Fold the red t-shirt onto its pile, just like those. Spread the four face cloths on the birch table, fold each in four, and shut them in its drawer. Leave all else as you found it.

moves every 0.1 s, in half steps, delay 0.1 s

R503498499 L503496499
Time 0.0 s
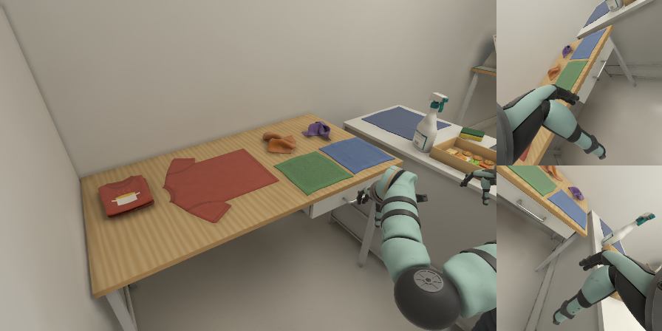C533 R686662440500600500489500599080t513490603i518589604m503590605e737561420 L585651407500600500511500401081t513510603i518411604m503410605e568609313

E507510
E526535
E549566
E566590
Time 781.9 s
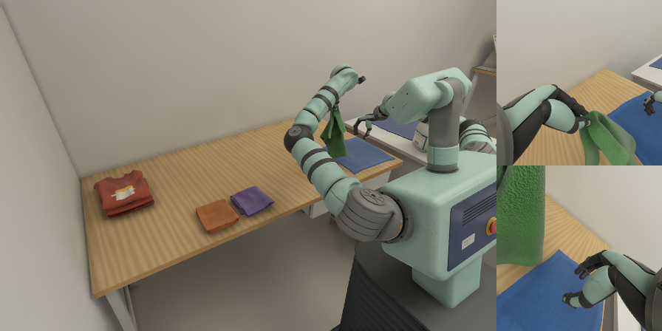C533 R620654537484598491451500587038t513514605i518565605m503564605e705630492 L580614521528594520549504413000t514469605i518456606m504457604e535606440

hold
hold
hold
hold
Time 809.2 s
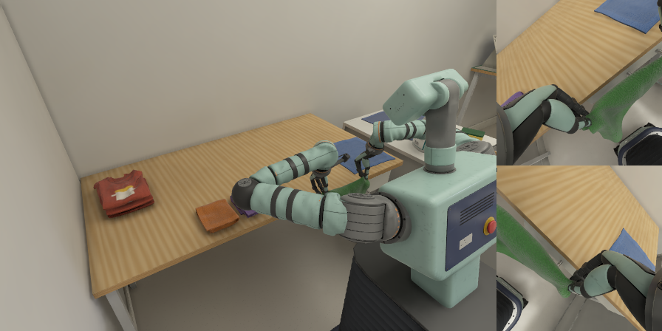C533 R608669479515593465455538581000t513532605i518544606m505543605e681632501 L563668454533591476546462420000t514470605i518457606m504457604e496628406

R499346502507500504500 L499348502
R499466497502500501500 L501466498
R500610500493500496500e502590505 L501610498495500497500e493590505
R503700495490500494500e509664496 L503700495491502495500e494660499
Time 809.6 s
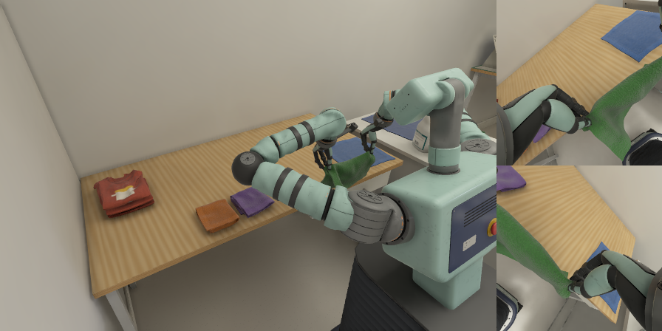C533 R608642480513595470454532583000t513532605i518544606m505543605e680611501 L562641454531593481547468418000t514470605i518456606m504457604e497608406

R505646491e510624490 L505646491493502496500e500620491
L505542491
R500480496507500504500 L502480497507500504500
R495462504510500506500 L498462503510500506500
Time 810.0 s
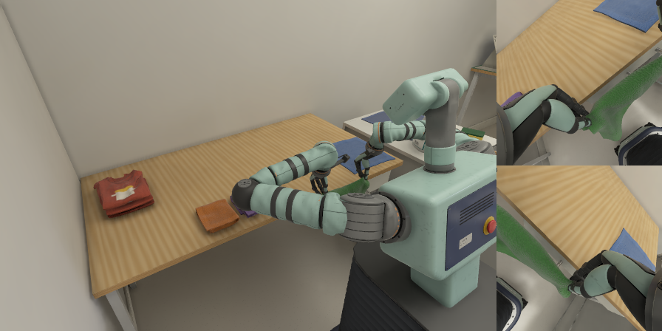C533 R608670479515593465455538581000t513532605i518544606m505543605e682633500 L563670454533591476546462419000t514470605i518457606m504457604e496630405

R496474507 L496474507
hold
hold
R501496498 L501496498
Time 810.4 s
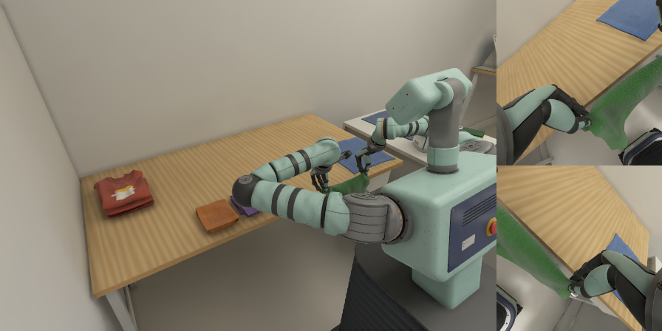C533 R607666480513594470454533583000t513532605i518544606m505543605e681630501 L562665455531593480546467418000t514469605i518456606m504457604e496626406

hold
hold
hold
hold
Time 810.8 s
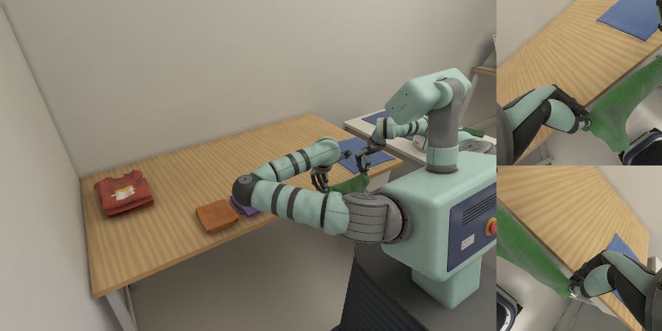C533 R608666480513594470454533583000t513532605i518544606m505543605e681630501 L562665455531593480546467418000t514469605i518456606m504457604e496626406

R498498499
L501498498
hold
hold
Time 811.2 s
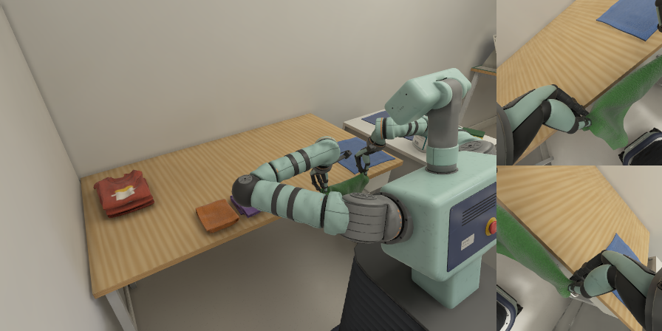C533 R607666481513594470454533583000t513532605i518544606m505543605e681630501 L562665455531593480546467418000t514469605i518456606m504457604e496626406

hold
hold
hold
R501482498502500501500 L501482498502500501500
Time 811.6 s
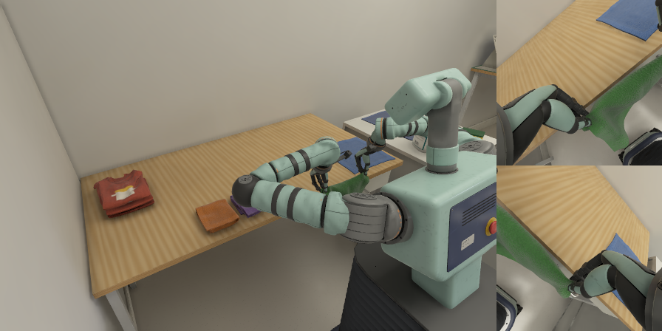C533 R607666481513594470454533583000t513532605i518544606m505543605e681630501 L562665455531593480546467418000t514469605i518456606m504457604e496626406

R499466497503500502500 L500468500504500500500
R498456499505498503500 L500458500506500501500
R500450500505498503500 L500452500505500503500
R499446502505500503500e496472503 L498448503507500504500
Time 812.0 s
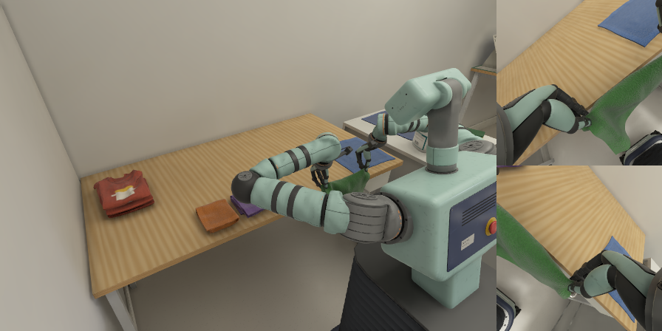C533 R607660481512595472453530583000t513532605i518544606m505543605e681625501 L562660455530594483547470417000t514469605i518456606m504457604e496622406

R497444505507500504500 L497446505507500504500
R494442506509500505500 L494444506509498505500e503470502
R493440508509500505500 L493442508509500505500e505474503
R492442514510500506500 L492442514510500506500
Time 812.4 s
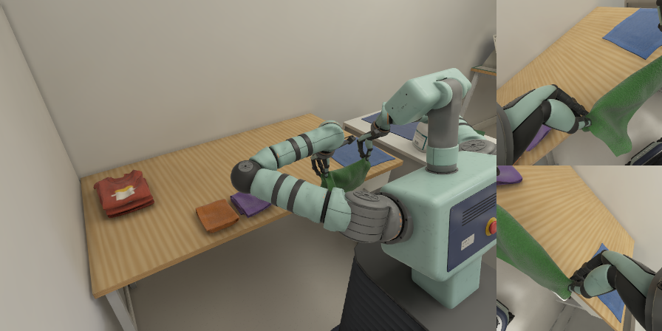C533 R606648482509597477452524584000t513532605i518544606m505543605e680617502 L561648457527596489548476416000t514469605i518456606m504457604e496614406

R490444517512500507500 L490444517510500506500
R488446521512500507500 L488446521510500506500
R487448523510500506500 L487448523512500507500
R487454523510500506500e490494501 L486454524512500507500
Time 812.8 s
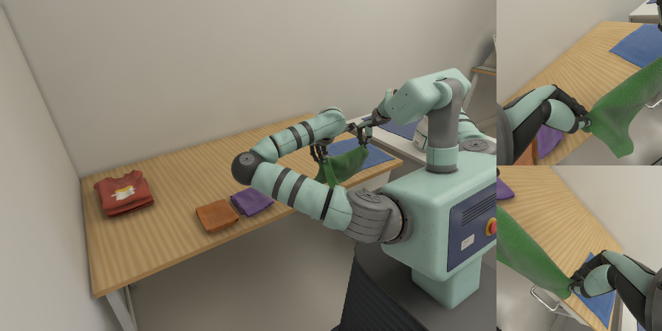C533 R604636487504599485451515586000t513532605i518544606m505543605e679610501 L558636461523597496549485414000t514469605i518456606m504457604e497607406

R486458522510500506500e485500503 L486460524512500507500
R486464522510500506500 L488464521510500506500
R489472519509500505500 L489470517509500505500
R495482509505500503500 L493482508
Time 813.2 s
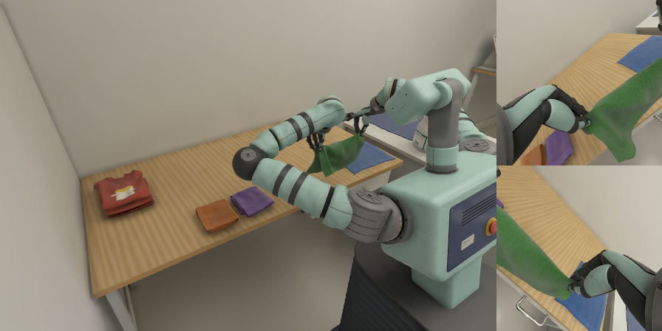C533 R600627493500600493451506587000t513532605i518544606m505543605e677607501 L555627467518598504549494413000t514469605i518456606m504457604e498603406

L499492502
R501498498502500501500
R501498498
L502498497
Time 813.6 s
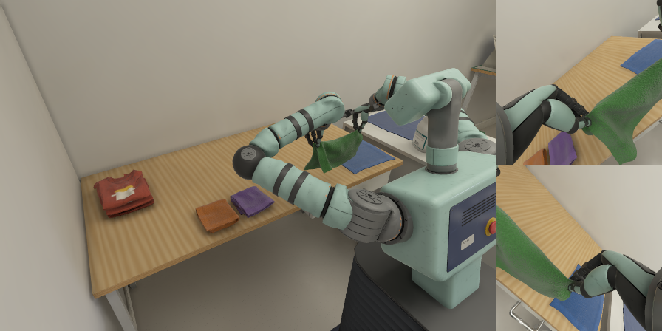C533 R599626494499600495451504587000t513532605i518544606m505543605e677607501 L554625469517598506549497413000t514469605i518456606m504457604e498603406

R505504491498500499500 L505504491498500499500
R510514483495500497500 L510514483495500497500
R513520477491500495500 L511520476491500495500
R514522476490500494500 L512524475490500494500e497516501
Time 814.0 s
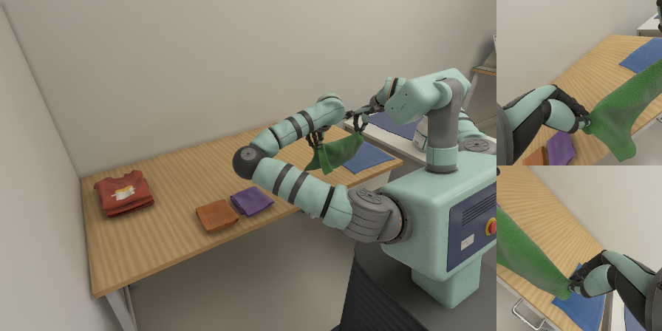C533 R600627493500600493451506587000t513532605i518544606m505543605e678607501 L555627467518598504549494413000t514469605i518456606m504457604e498603406

R514526476490500494500 L514528476490500494500
R514530476490500494500 L514530476489500496500
R514532476490500494500 L515532474489500496500
R514534478490500494500 L514534476490500494500
